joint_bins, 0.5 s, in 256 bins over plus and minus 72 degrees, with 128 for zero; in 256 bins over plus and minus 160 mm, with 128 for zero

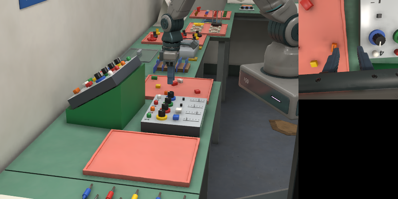R joints -2 39 -39 123 45 34 -40, 421 -207 876, 0 0 -100, 48 88 0, 36. Torso joints 546. Base. Camera 979 1271 1420, -28 -89 -37, -95 30 0

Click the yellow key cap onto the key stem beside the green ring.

156 145 131 100 128 140 113 84 128 128 128 128
